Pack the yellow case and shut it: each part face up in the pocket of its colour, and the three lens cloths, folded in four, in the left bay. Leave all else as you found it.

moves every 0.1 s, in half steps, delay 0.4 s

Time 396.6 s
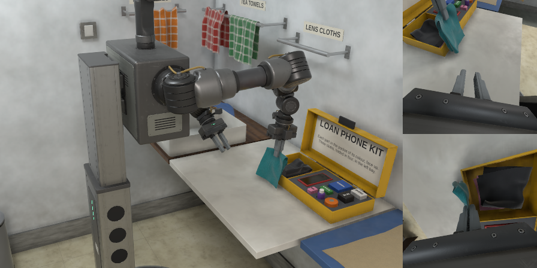C523 R575692644489599494588513545002e572590595 L524694661553566447422513438020e466630756

R545522523503500495500
R541520521503500495500e482536531
R534518517503500495500e485540523
R523514513
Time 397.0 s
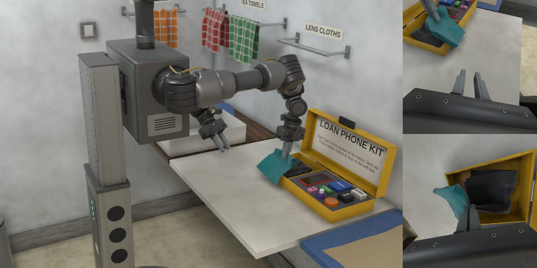C523 R584696648488599494588514545002e569595602 L524694661553566447422513438020e466630756

R513508505
hold
hold
hold
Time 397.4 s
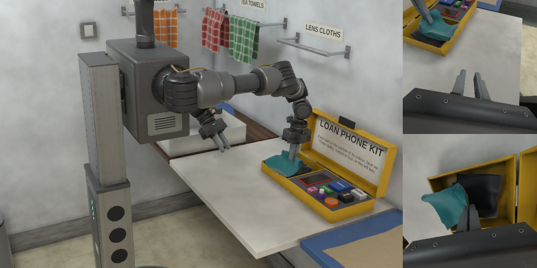C523 R592700652491599496589510545002e565602608 L524694661553566447422513438020e466630756

hold
hold
R498498499
hold
hold
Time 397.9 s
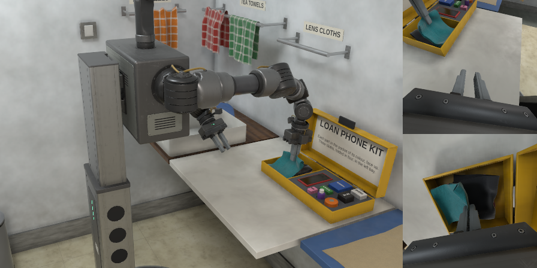C523 R593700653491600496589510545002e564604610 L524694661553566447422513438020e466630756

hold
R505504503501500498500
R510508506
R516512509502500497500
R520514509503500495500
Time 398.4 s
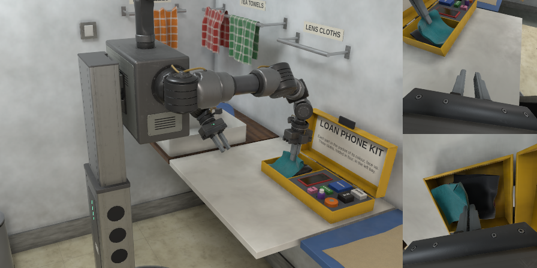C523 R592700653491600496589510545002e564604610 L524694661553566447422513438020e466630756

R522518510502500492500e486526513
R522520510502498492500e483532514
R519522511505498491500e493526505
R516522509506500490500e501520494
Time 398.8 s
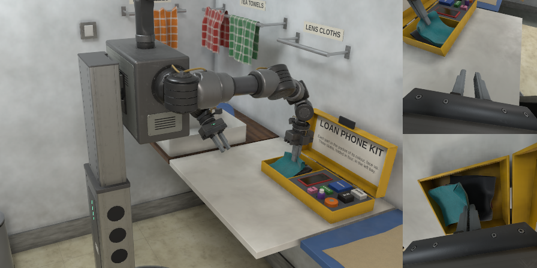C523 R595702654493600497589508545002e563606611 L524694661553566447422513438020e466630756

R512518507505500491500e502510492
R508514502504500493500
R504508500
hold
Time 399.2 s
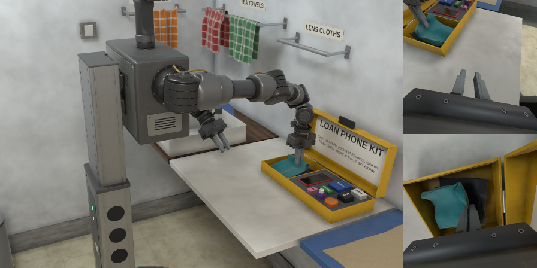C523 R599706656498600499589502546002e560611614 L524694661553566447422513438020e466630756

hold
hold
R500500500500500500520
hold
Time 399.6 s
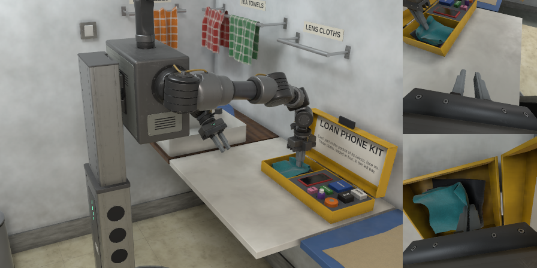C523 R600709657503600502589497546002e561613612 L524694661553566447422513438020e466630756

hold
hold
hold
hold
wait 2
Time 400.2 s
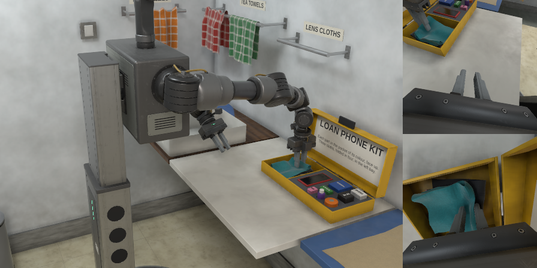C523 R600709657503600502589497546022e561613612 L524694661553566447422513438020e466630756

hold
R505498503502500497500
R510496506505500491500
R517494507506500485500
R520490509507500483500
R518484508508500486500
R512476507507500488500
R505474503506500490500 L500500500
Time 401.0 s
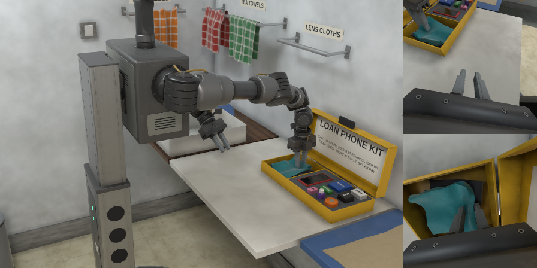C523 R602708658507600504589492546022e562612611 L524694661553566447422513438020e466630756

R497472501504500493500
R495472497502500497500
R493472496502500497500
R493472496502500497500
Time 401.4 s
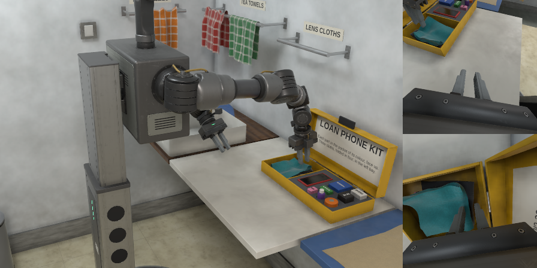C523 R605705659517598508587482545022e566609606 L524694661553566447422513438020e466630756

R491474495
R486478492
R483480490499500502500
R480484491498500503500
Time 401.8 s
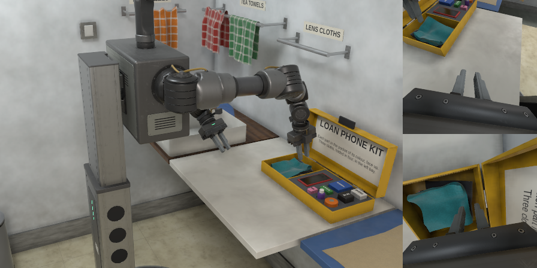C523 R604699659520597510587477545022e569603602 L524694661553566447422513438020e466630756

R479486488497500505500
R479486488497500505500
R479484488
R476484489498500503500
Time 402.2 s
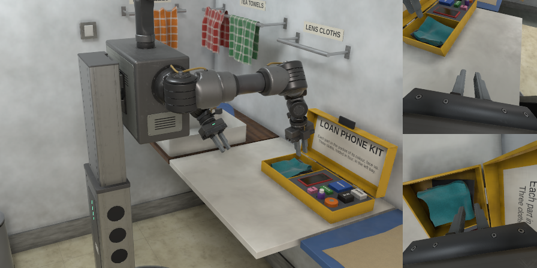C523 R601695657520597510587478545022e571599598 L524694661553566447422513438020e466630756

R476484489497500505500
R478486490497500505500
R479486488497500505500
R479486488
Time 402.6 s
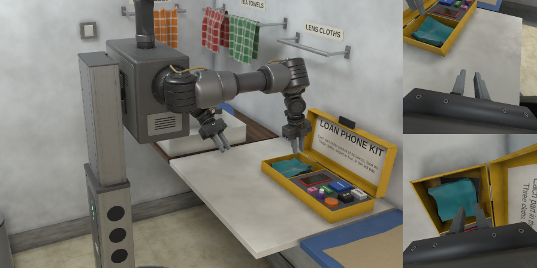C523 R597692655517598509587481545022e571596596 L524694661553566447422513438020e466630756

R479484488500500504500
R483488490500500504500
R488492493
hold
